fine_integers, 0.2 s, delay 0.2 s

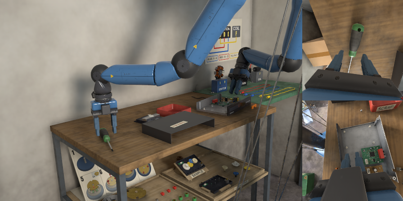R 430 -233 89, -9 57 -82, 99 16 0, 19. L 496 502 46, 0 0 -100, -33 -94 0, 55. Base. Camera -465 1035 427, 76 -61 -24, -63 -77 -4
42976,-23282,8917,-17041,-19948,-5371,1871,49566,50171,4607,30955,-5333,-50,5526,0,0,0

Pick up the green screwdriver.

43003,-23300,8896,-17039,-19944,-5370,1871,49490,50191,1674,30980,-5355,-30,5526,1,-5,-4
